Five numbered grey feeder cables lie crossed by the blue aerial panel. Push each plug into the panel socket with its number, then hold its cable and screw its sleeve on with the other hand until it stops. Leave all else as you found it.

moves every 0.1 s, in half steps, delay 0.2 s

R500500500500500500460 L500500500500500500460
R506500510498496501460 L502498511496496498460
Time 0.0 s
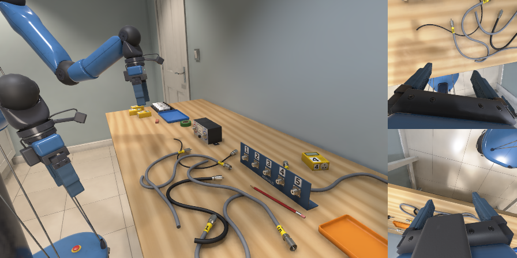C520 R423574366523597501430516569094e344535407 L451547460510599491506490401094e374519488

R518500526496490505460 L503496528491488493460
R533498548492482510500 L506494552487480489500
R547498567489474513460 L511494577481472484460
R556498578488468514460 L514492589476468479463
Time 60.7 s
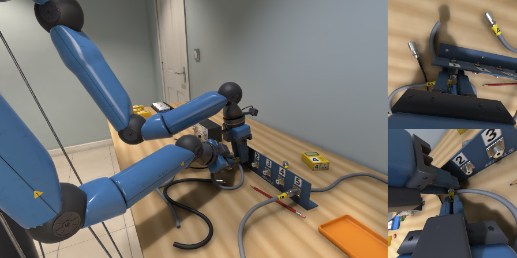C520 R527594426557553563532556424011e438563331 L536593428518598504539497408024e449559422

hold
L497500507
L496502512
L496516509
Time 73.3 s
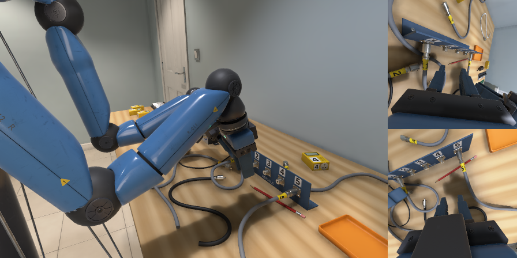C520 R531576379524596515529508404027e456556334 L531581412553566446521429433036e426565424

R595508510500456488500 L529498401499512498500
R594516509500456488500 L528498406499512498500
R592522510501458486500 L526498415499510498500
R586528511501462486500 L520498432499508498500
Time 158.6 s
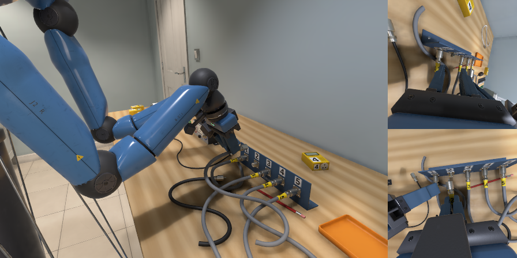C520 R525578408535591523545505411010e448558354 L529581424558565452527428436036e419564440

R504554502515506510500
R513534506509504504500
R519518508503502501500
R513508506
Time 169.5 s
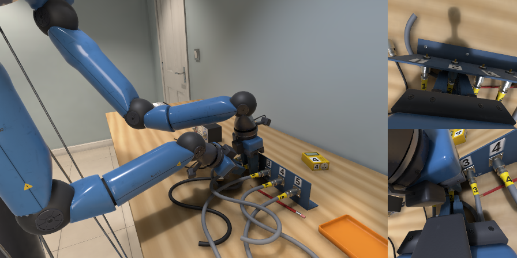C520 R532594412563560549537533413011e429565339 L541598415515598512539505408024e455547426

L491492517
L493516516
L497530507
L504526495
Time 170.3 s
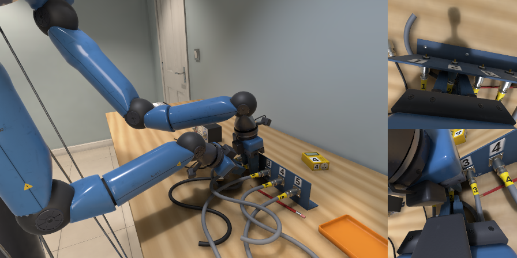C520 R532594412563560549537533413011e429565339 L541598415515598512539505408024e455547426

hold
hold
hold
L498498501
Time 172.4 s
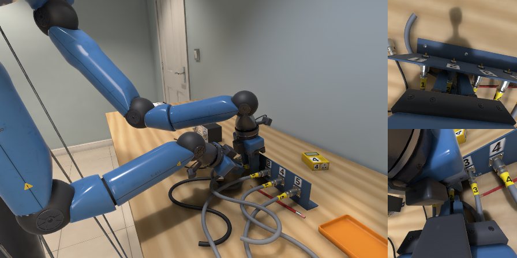C520 R532594412563560549537533413011e429565339 L541596415514598512540506408025e455547425

L492516519
L497532507
L501528495
L505508485
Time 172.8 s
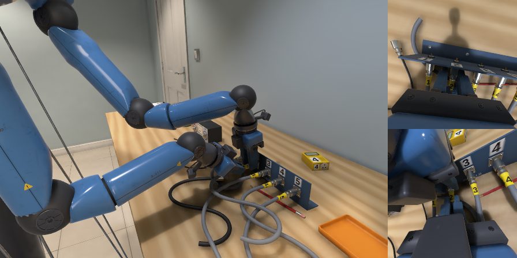C520 R532594412563559550537533413011e429565339 L541594416515598512539505408025e454548426

L507482484
L503468493
L500474500
L497486507
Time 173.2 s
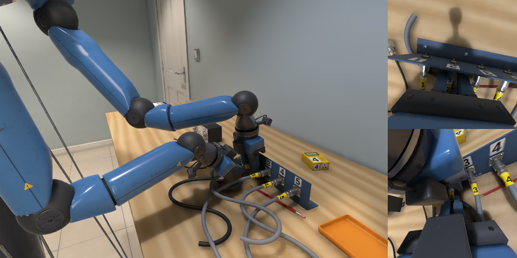C520 R532594412563560549537533413011e429565339 L541597415514598512540506408025e455547425

hold
L498500504
hold
hold
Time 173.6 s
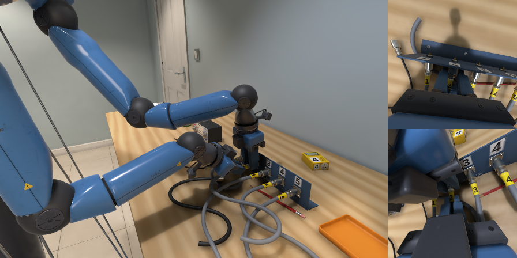C520 R532594412563560549537533413011e429565339 L541593416515598512540506408024e455547426

hold
L500500500
L499500503
L496500509499502498500
L495510510
L496528509
L498534501
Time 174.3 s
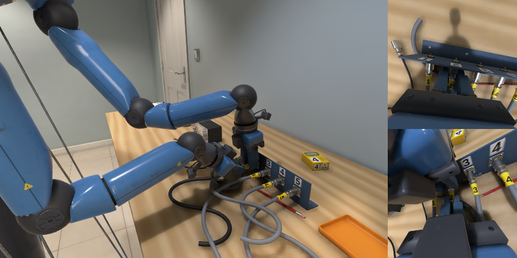C520 R532594412563560550537533413011e429565339 L541593416515598512539505408025e455548426

L504522488
L507498484
L505472490
L502468496
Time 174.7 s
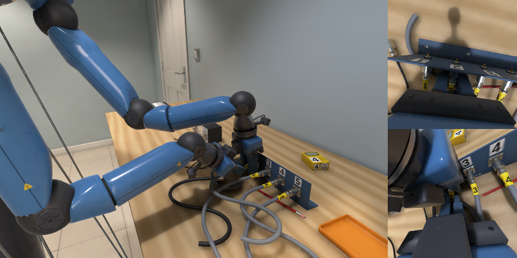C520 R532594412563560549537533413011e429565339 L541598416515598512539505408024e454548426

L498478504
L497490507
hold
hold
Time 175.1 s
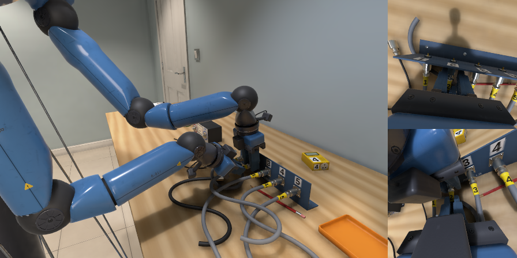C520 R532594412563560549537533413011e429565339 L541594415515598512539505408024e455547426

hold
hold
L498504501
L497508502499500503476
L498506501
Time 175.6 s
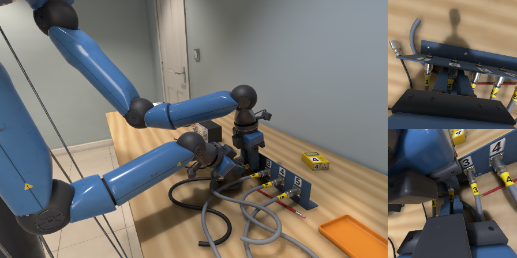C520 R532594412563560549537533413011e429565339 L541593416515598512539505408024e455547426

hold
hold
hold
hold
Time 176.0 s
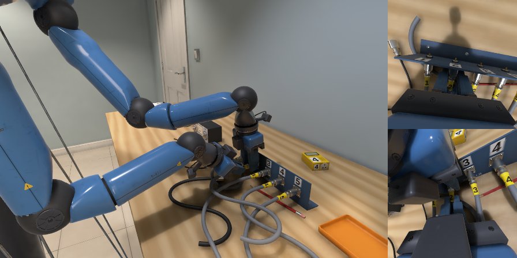C520 R532594412563560549537533413011e429565339 L541595416514598511539505408020e455547426

L499500503505500501500
L499500503524500509500
L499500505545500520500
L499500505550500521500
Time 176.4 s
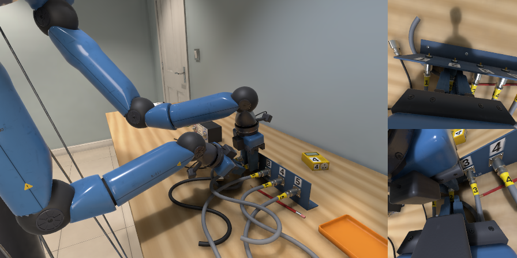C520 R532594412563560549537533413011e429565339 L541594416513598515539509408018e455547425

L500500504545500520500
L499498503534500514510
L499496503518500506506
hold
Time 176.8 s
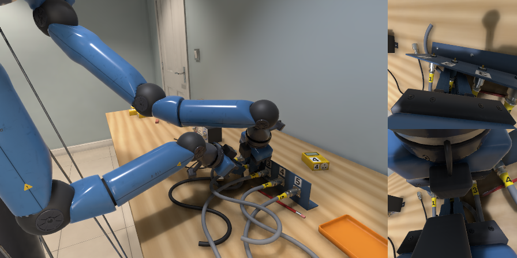C520 R532594412563559550537533413011e429565339 L541595416498587548535546418018e466535416

hold
hold
hold
hold
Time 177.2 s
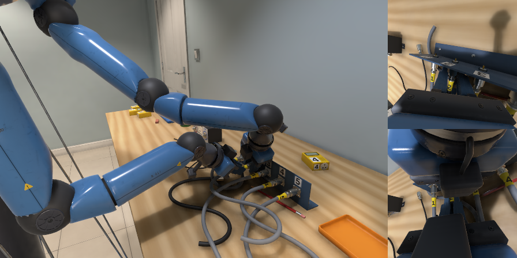C520 R532594412563560549537533413011e429565339 L541594417497585552534550420024e468531413

hold
R500500500500500500514
L500500500500500500503
hold
R500498500
hold
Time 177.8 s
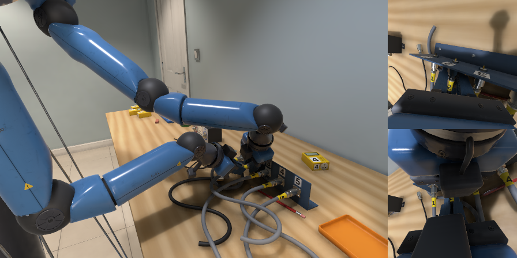C520 R532594412563560549537533413014e429565339 L541594417497585552534550420024e468531413

hold
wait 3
L499498498
R495494496 L500494496495500499500
R487482489 L499482491481500492500
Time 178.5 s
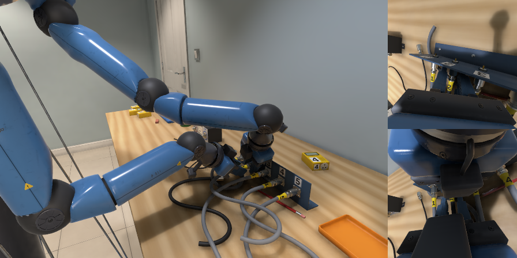C520 R532594412563560549537533413025e429565339 L541594417497585552534550420027e468531413

R480470486500500500512 L496468489471500487509
R478458483 L489460493468500482500
R481450481 L483456499466500478500
R483450475500500504500 L479454501467500476500
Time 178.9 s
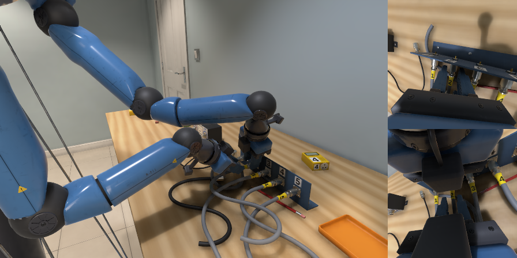C520 R529589410563560549537533413025e426566337 L540589415504592538537534414027e463537416

R484456451499498514500 L475446506466502471500
R485464425499496522500 L469438511465502470500
R484470416500494523500 L472446512472502473500
R485474418502490522500 L479462508480502479500
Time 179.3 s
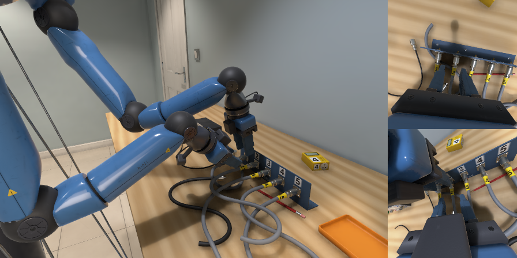C520 R525579401558564550535536413037e424566335 L535578415524596513540503408036e451550424

R490480433503490517500 L490480503491500489500
R494486455502492511500 L498494501498500497500
R497492476
hold
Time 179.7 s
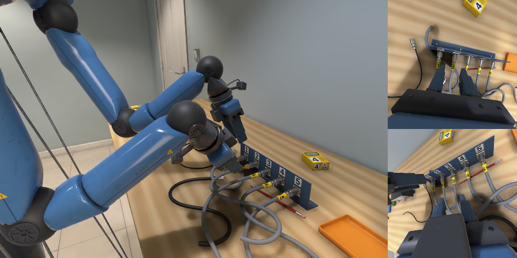C520 R522573385546570554535542416037e425566334 L531570417537593501538486409036e442556430

R500500500
hold
hold
hold
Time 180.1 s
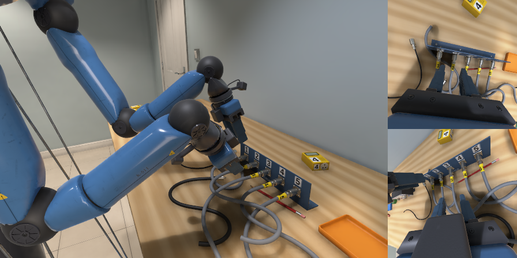C520 R522573383544571555536542417037e426566333 L532571417536593501538486409036e442556430

hold
R502500499
hold
hold
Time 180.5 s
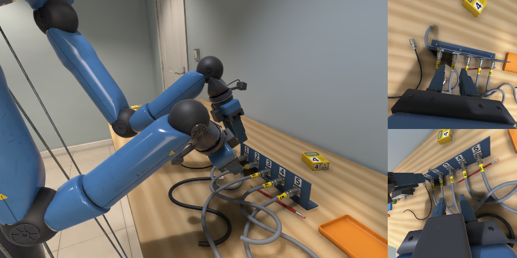C520 R522573383544571555536542417037e426566333 L532571417536593501538486409036e442556430

hold
hold
hold
hold
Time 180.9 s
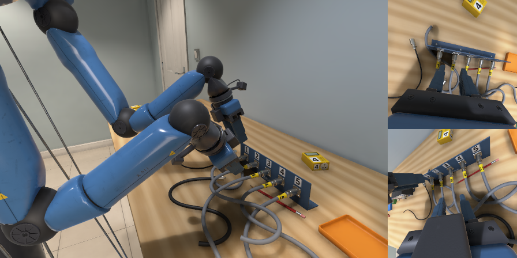C520 R522573383544571555536542417037e426566333 L532571417536593501538486409036e442556430

hold
hold
hold
hold
